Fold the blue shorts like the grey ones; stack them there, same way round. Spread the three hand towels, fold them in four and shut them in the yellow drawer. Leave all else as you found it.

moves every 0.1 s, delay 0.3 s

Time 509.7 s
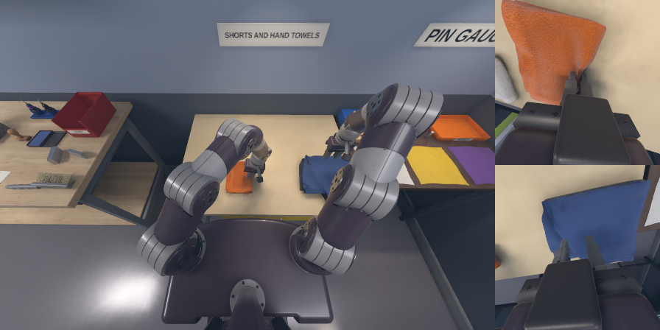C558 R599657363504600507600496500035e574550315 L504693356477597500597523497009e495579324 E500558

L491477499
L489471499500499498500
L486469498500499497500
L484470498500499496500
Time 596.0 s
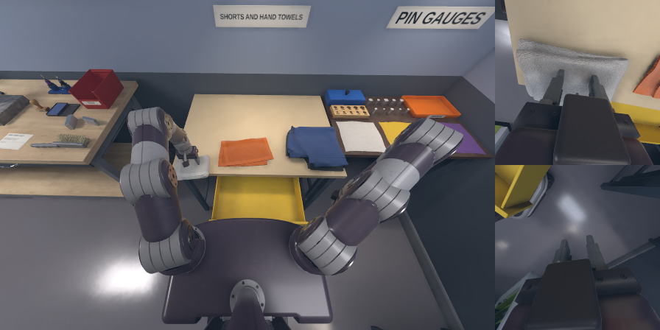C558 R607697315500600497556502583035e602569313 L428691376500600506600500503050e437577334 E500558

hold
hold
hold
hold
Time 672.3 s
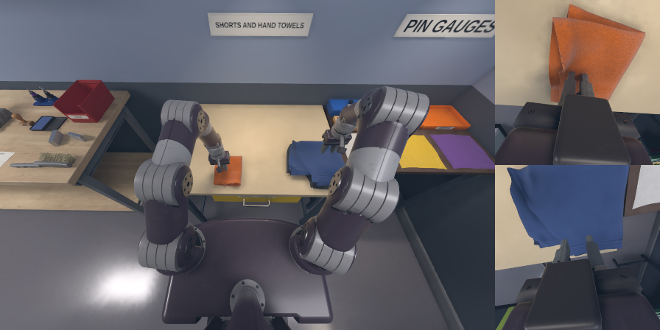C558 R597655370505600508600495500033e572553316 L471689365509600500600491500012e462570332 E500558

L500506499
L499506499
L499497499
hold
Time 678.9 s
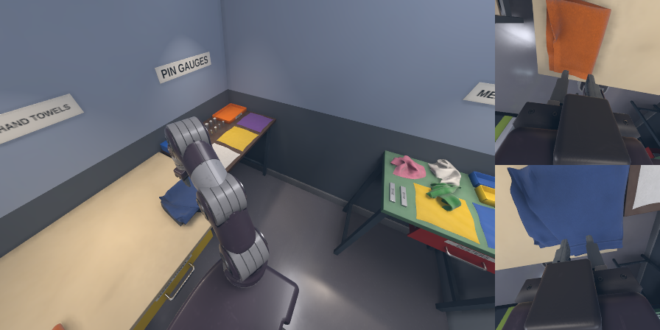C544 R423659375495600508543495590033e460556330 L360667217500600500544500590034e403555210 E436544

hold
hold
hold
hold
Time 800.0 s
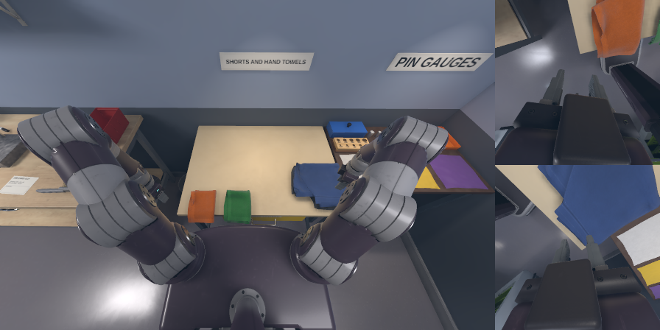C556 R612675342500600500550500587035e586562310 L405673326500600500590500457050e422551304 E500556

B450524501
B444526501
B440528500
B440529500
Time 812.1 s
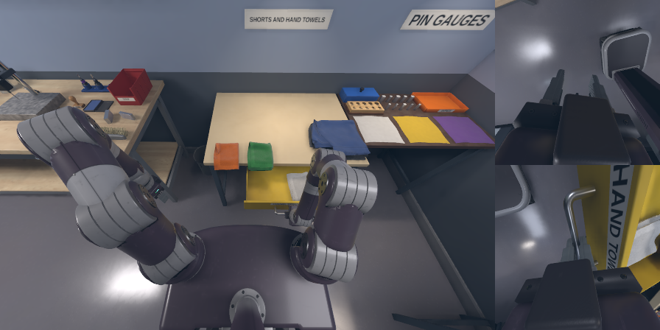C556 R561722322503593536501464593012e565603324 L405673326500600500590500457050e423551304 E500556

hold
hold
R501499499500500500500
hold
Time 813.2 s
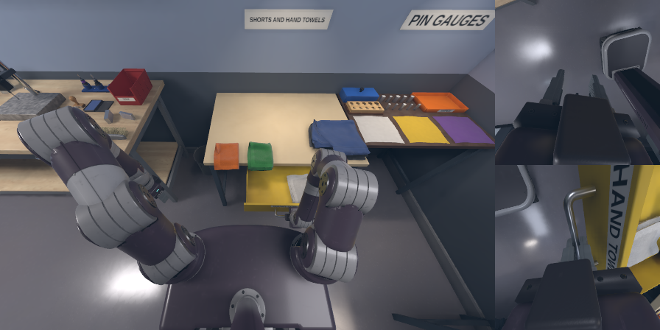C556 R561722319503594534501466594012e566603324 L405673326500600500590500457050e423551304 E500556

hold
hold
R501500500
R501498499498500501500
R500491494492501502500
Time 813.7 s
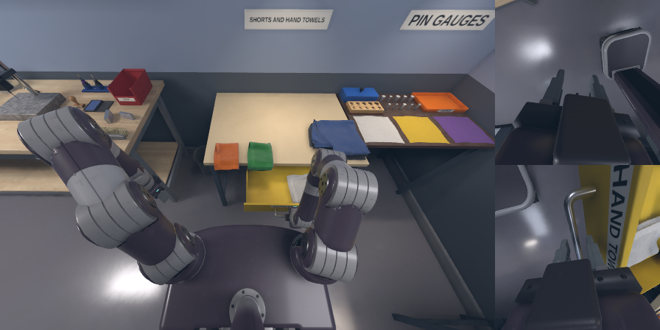C556 R561722319503594534501466594034e565603325 L405673326500600500590500457050e423551304 E500556

R500481490488501503500
R501470491487500502503
R501462495488500501500
R500456501491500500500
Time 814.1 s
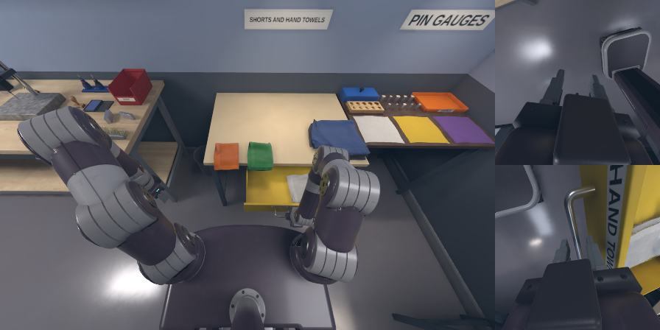C556 R560719318501596527502473596034e566600325 L405673326500600500590500457050e423551304 E500556

R500455508495500500503
R499465520503500500500
R497478532509500501505
R493488543514500501500
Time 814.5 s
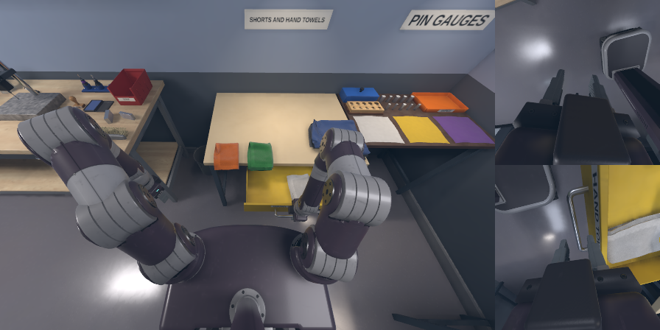C556 R561703317500599513502487599040e564581323 L405673326500600500590500457050e423551304 E500556

R491492547516500500505
R487495544518500500500
R485497538518500500504
R482498532518500500500
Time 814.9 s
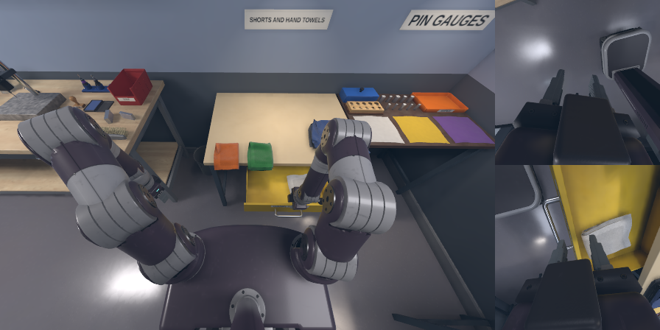C556 R559695332500596526502474596050e560570320 L405673326500600500590500457050e423551305 E500556

R480499530518500501505
R479500527518499501500
R478500524518500500500
R478500520518500500500
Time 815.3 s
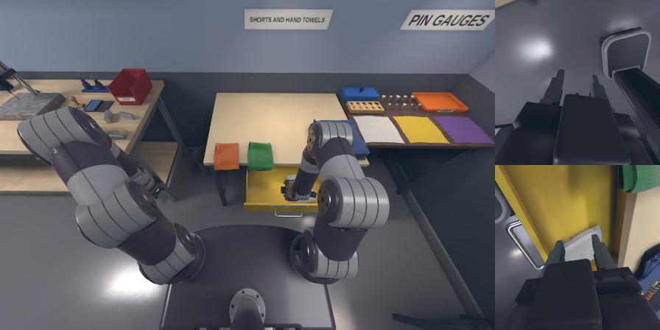C556 R552694348500587549502451587059e553574322 L405673326500600500590500457050e423551304 E500556

R478500517518500500504
R478500515518500500500
R478501513518500500500
R478501512518500501500
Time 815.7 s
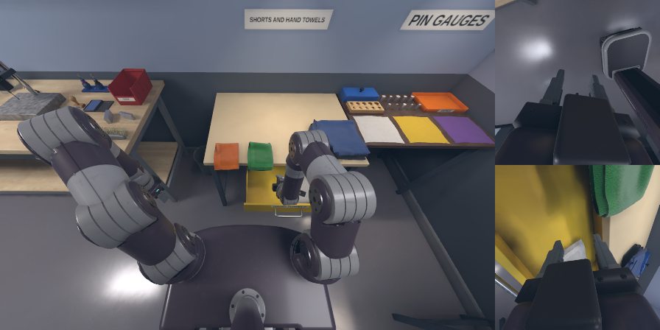C556 R543694358500572569502431572063e544582324 L405673326500600500590500457050e423551304 E500556

R478502510518500501504
R478502509518500500500
R478502506517500500500
R482502504514500500500
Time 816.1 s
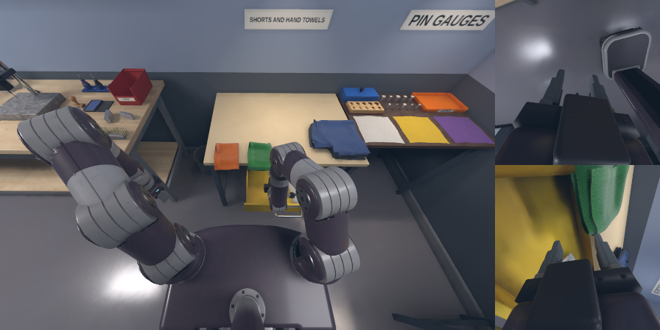C556 R534695364500552585502415552067e532595323 L405673326500600500590500457050e423551304 E500556

R487502502510500500500
R493500500506500500500
hold
hold
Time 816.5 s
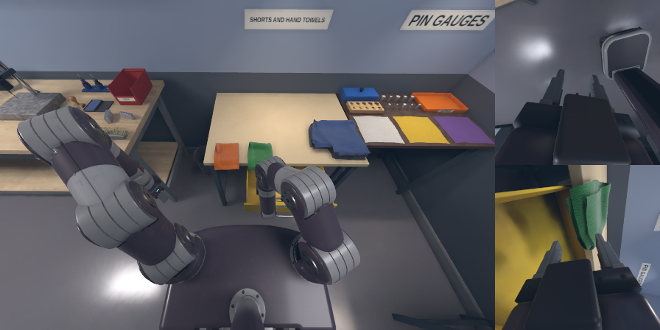C556 R526696367501532595502405532067e522608320 L405673326500600500590500457050e423551304 E500556

hold
hold
R500501508501499499511
R499502517
R499502523501500499500
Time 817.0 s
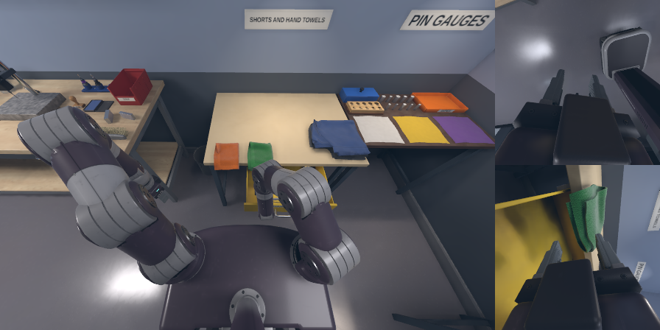C556 R524696367501529596502404529067e520611319 L405673326500600500590500457050e423551304 E500556

R498502524
R499500525
R500499524
R501498520
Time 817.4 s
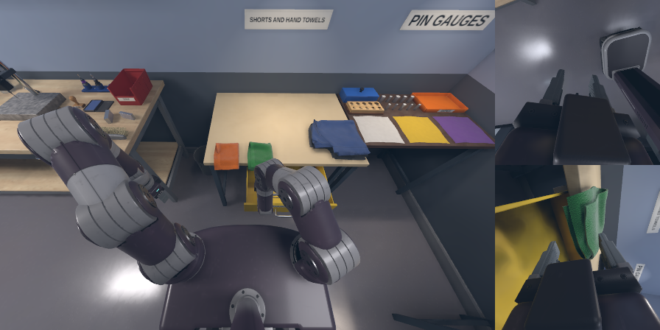C556 R524697375500528596500404528078e522612321 L405673326500600500590500457050e423551304 E500556

R501498514500500500484
R501497508
R500496502500499500483
R500495499
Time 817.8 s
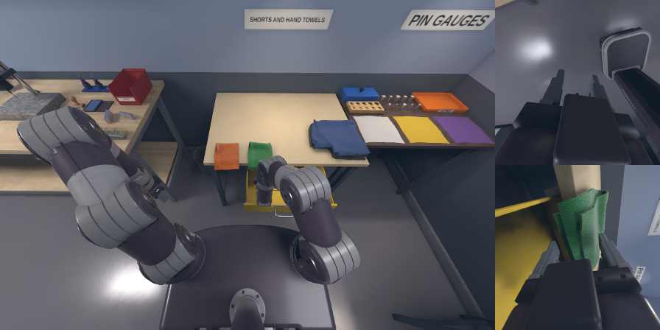C556 R523697384501528596500404528077e524613324 L405673326500600500590500457050e423551304 E500556

R501495498500500500490
R501495499500500500490
R501494499500500500490
R501494500500500500490
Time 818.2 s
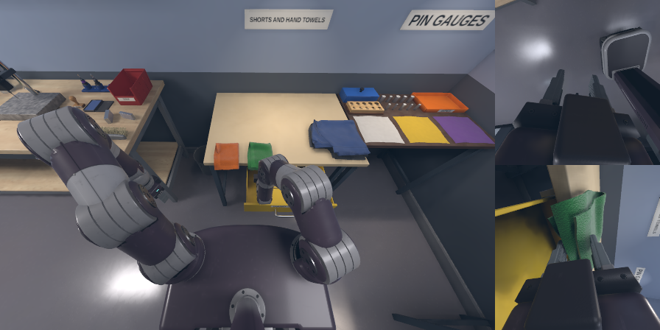C556 R523696386500528596500404528037e525612325 L405673326500600500590500457050e423551304 E500556

R501495499500500500490
R501497499500500500490
R500498499
hold
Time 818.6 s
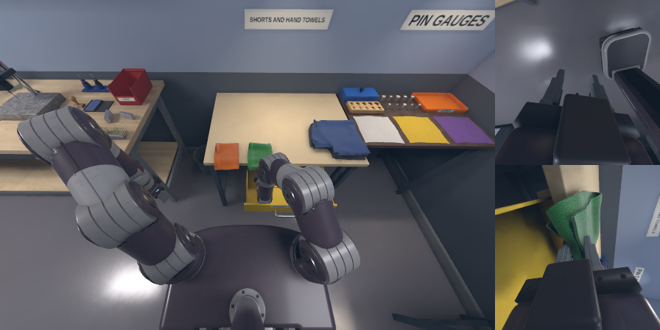C556 R523694386500528596500404528018e525609325 L405673326500600500590500457050e423551304 E500556

R501499500500500501491
R501499500500500501491
R501499499500500500494
R501499499500500500494
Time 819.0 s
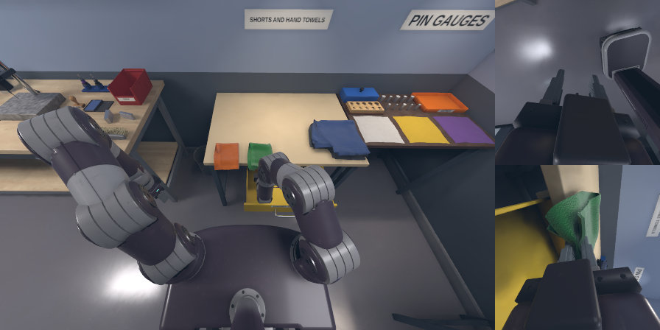C556 R523693386500528596500404528013e525609325 L405673326500600500590500457050e423551304 E500556

R501500499500500500494
R501500499501500500494
R501500499501500500494
hold
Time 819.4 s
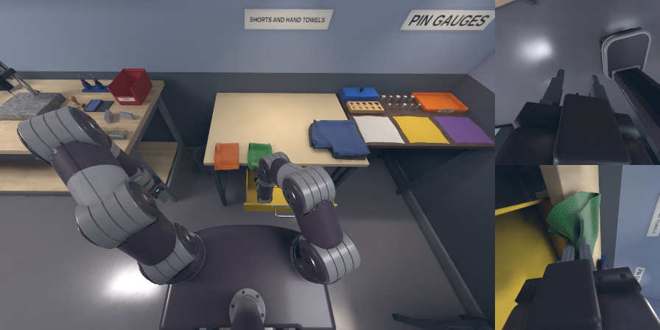C556 R523693386500528596500404528011e525608325 L405673326500600500590500457050e423551304 E500556

hold
R501494499499500499500
R501488499498501499500
R500485499
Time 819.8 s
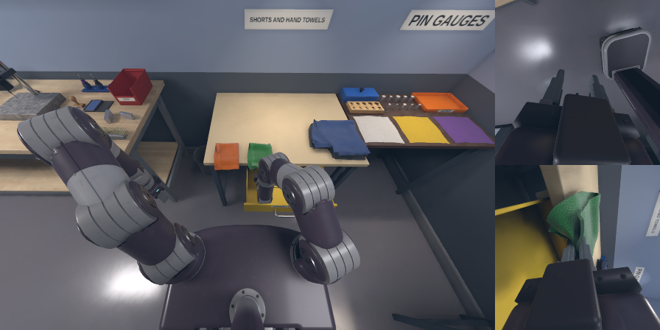C556 R523694386500527596500404527011e525609325 L405673326500600500590500457050e423551304 E500556

R500485499499500500500
R500486499499500500500
R501487499499500500500
R501491499499500500500
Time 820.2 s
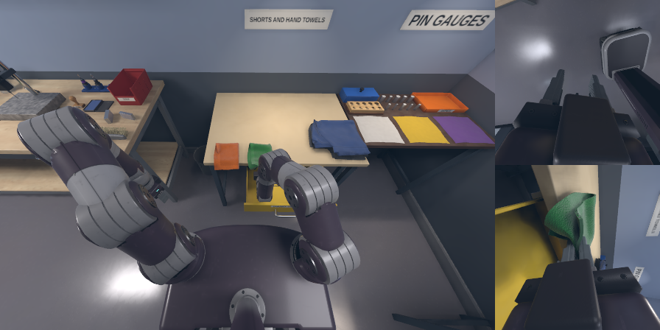C556 R523689385501530596500404530011e525604324 L405673326500600500590500457050e423551304 E500556

R501496499
hold
hold
hold
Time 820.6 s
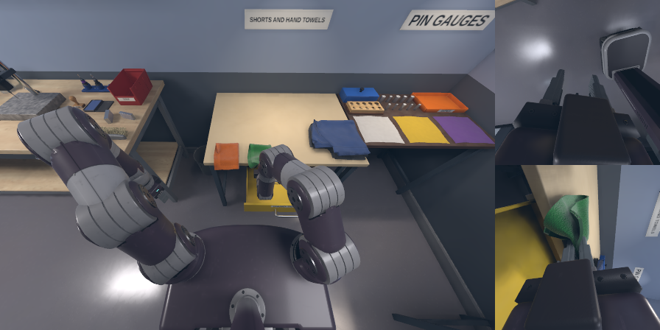C556 R523685385501531595500405531011e525599324 L405673326500600500590500457050e423551304 E500556

hold
R501494500499500500500
R501488501497500500500
R501482503496500500500
R500480504495500500500
R500478506494500500500
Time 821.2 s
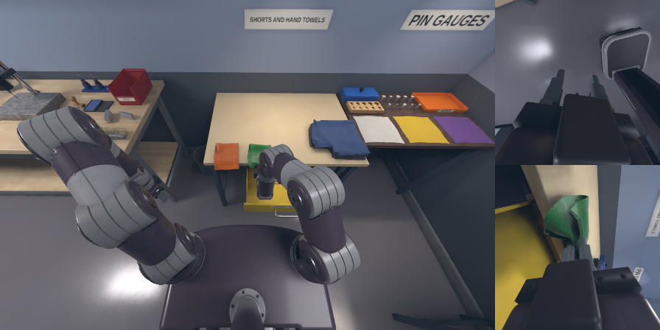C556 R523684385501532595500405532011e525598324 L405673326500600500590500457050e423551304 E500556

R501478507494500500500
R501478508494500500500
R501480509494500500500
R501480511494500500500
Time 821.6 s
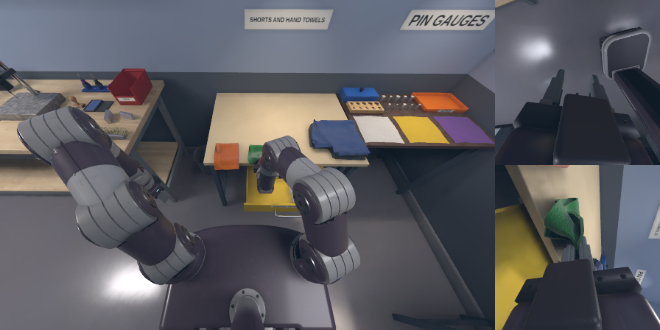C556 R523677387501538592500408538011e527587323 L405673326500600500590500457050e423551304 E500556

R501481511493500500500
R501480511493500500500
R501479510494500500500
R501479509494500500500
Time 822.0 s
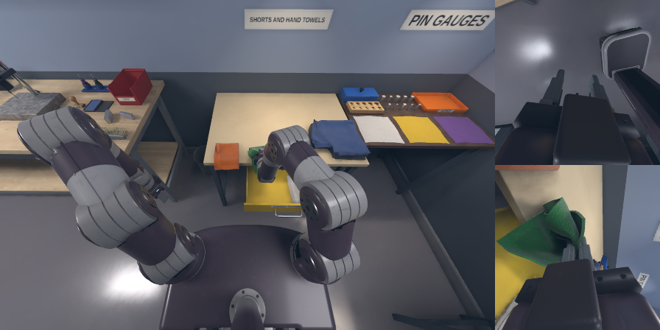C556 R523668392501546589500411546010e529576321 L405673326500600500590500457050e423551304 E500556

R501479508493500500500
R501478507493500500500
R501478506494500500500
R501482504495500500500
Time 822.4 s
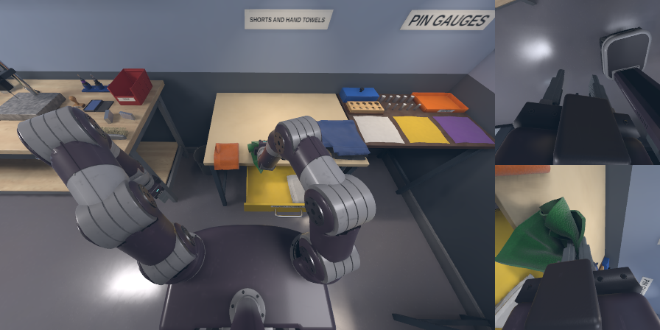C556 R523660396501553585500415553010e532567319 L405673326500600500590500457050e423551304 E500556

R501486503496500500500
R501492501497500500500
hold
hold
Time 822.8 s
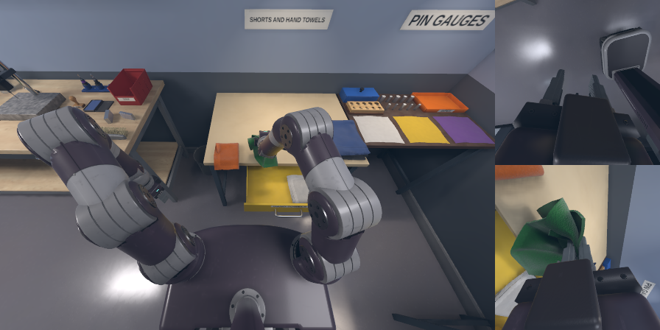C556 R523652399501560580500420560010e534559316 L405673326500600500590500457050e423551304 E500556

hold
hold
hold
R501499498
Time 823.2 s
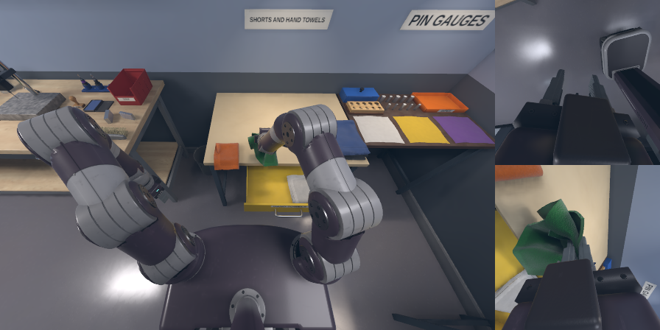C556 R523650400501562579500421562010e534558316 L405673326500600500590500457050e423551304 E500556

hold
hold
hold
hold
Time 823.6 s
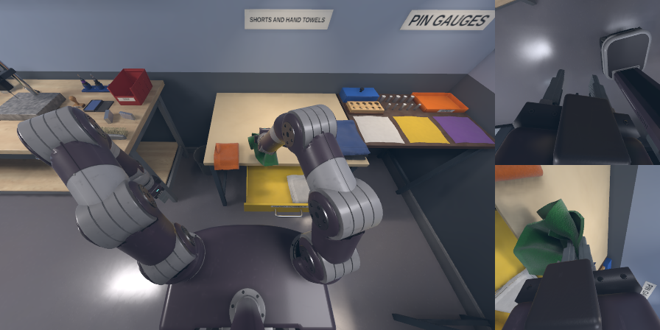C556 R523650400501562579500421562010e534558315 L405673326500600500590500457050e423551304 E500556

hold
hold
hold
hold
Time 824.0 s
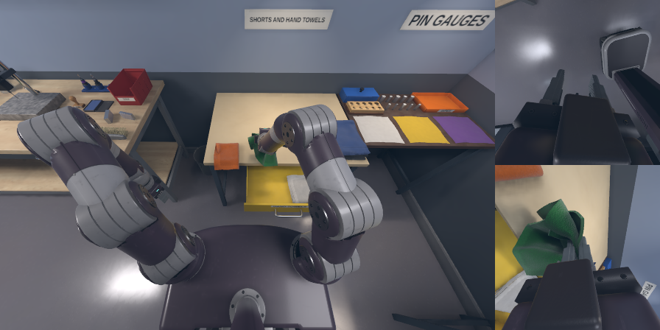C556 R523650400501562579500421562010e534558315 L405673326500600500590500457050e423551304 E500556

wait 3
R501499498499500501500
R497496498498502506500
R493494497496503512500
R490492496495504514500
R491492496494505515500
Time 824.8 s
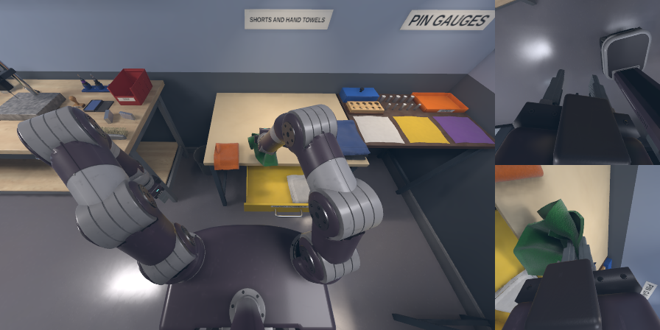C556 R523650399500562579502421562010e534558315 L405673326500600500590500457050e423551304 E500556

R491492496494506514500
R492493496493506514500
R493492496493506513500
R495493495493507512500
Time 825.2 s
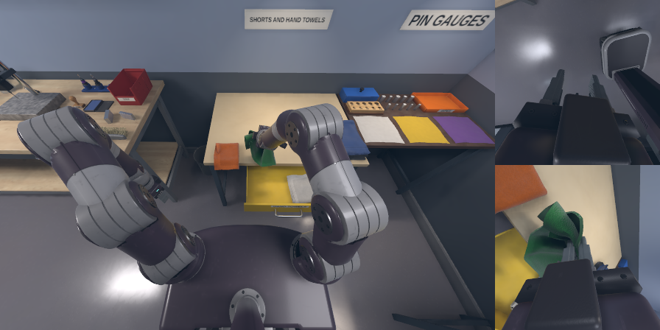C556 R519647399493566575521428566010e535555313 L405673326500600500590500457050e423551304 E500556

R495494494493508512500
R495494494493508512500
R497494494493508511500
R498495494493508510500
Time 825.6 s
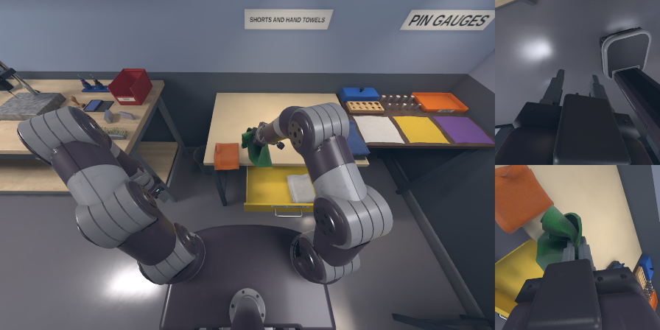C556 R516645397488571569539439569010e536553311 L405673326500600500590500457050e423551304 E500556

R499495493492509509500
R500496493492509509500
R500497493492509509500
R501497494492510508500
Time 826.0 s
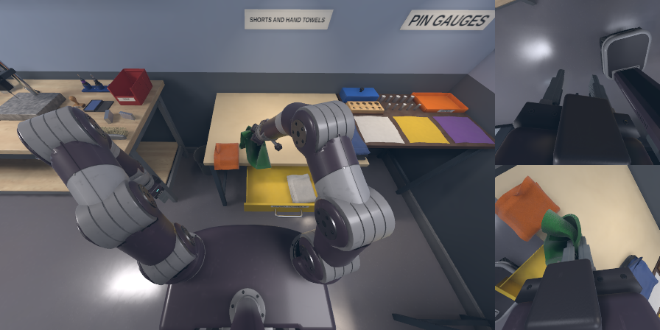C556 R514643395484576564555453569010e537551310 L405673326500600500590500457050e423551304 E500556

R502498492492509506500
R503501491492508504500
R504501491492508504500
R504501489491510504500
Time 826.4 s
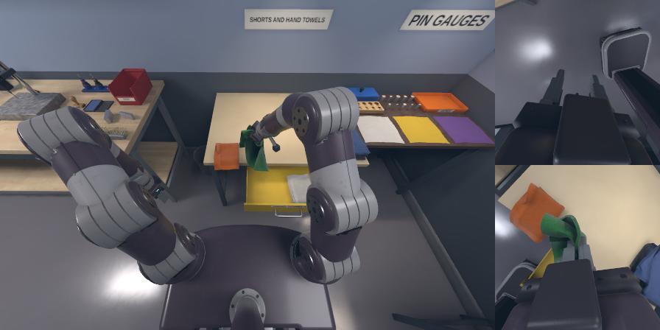C556 R514642392483581557569468565010e537546312 L405673326500600500590500457050e423551304 E500556

R505501487490513504500
R505502485489514504500
R505502485488514505500
R505502485488513505500
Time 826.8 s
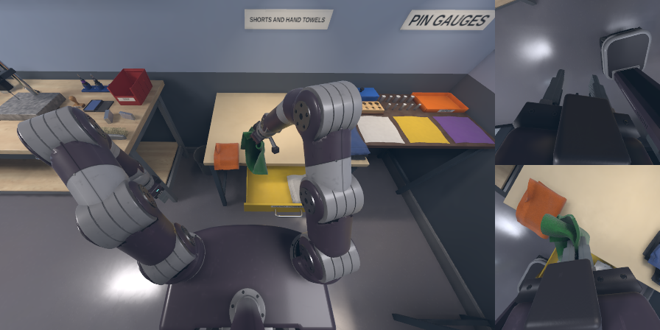C556 R515643388485586549578479560010e537544312 L405673326500600500590500457050e423551304 E500556

R505502484489513504500
R505502483489514504500
R505502483489514503500
R506501483488515502500
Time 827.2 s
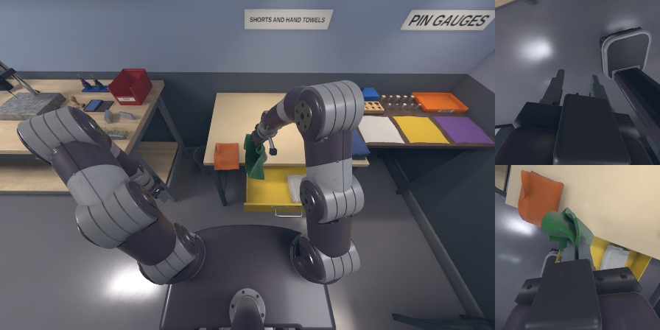C556 R517644382488592537589493546010e537543312 L405673326500600500590500457050e423551304 E500556

R506501483489515502500
R506501482489515501500
R507500482489515501500
R509498480490515500500
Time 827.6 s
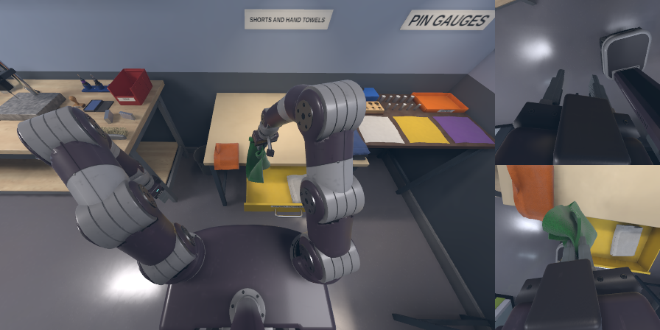C556 R519645375491597524596502527010e537543311 L405673326500600500590500457050e423551304 E500556

R511497478490514500500
R508498483493510500500
R504499492
hold
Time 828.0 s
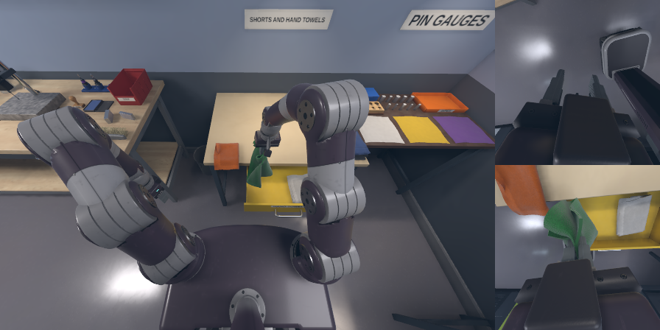C556 R522645367494599511600505506010e538542311 L405673326500600500590500457050e423551304 E500556

hold
R501499499500501500500
hold
hold
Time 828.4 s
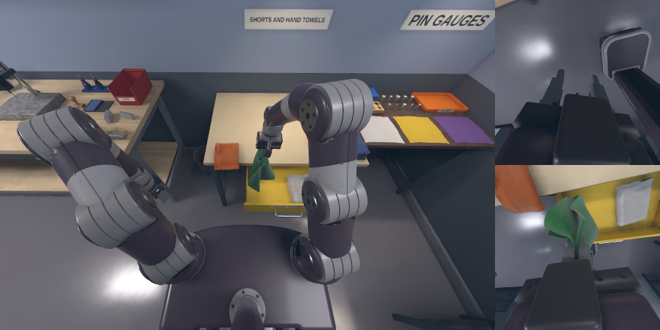C556 R523645365495600507600505500010e539542310 L405673326500600500590500457050e423551304 E500556

hold
R501499499501501500500
hold
hold
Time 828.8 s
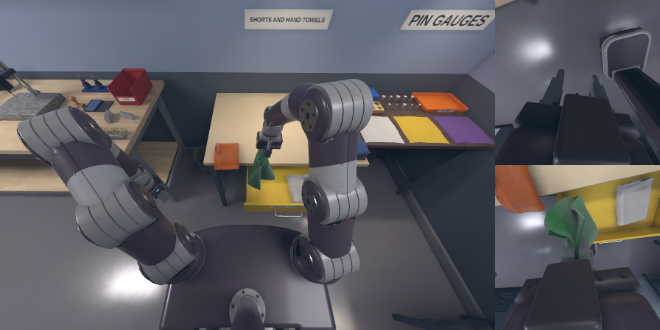C556 R523645364495600507600505500010e539542310 L405673326500600500590500457050e423551304 E500556

hold
hold
hold
hold
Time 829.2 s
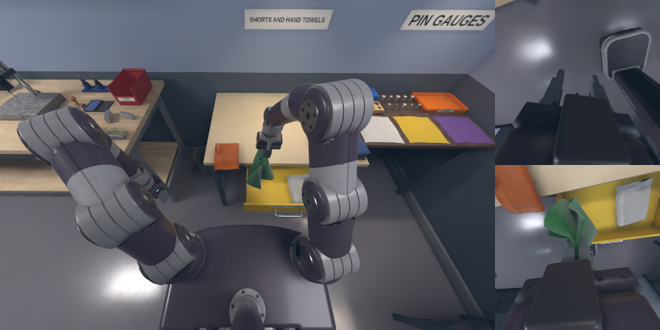C556 R523645364495600507600505499010e539542310 L405673326500600500590500457050e423551304 E500556

hold
hold
hold
hold
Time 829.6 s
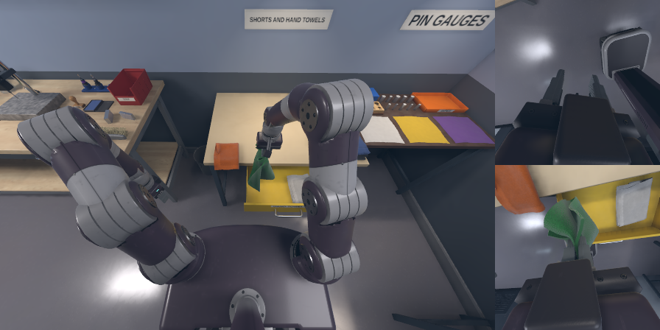C556 R523645364495600507600505499010e539542310 L405673326500600500590500457050e423551304 E500556

hold
hold
hold
hold
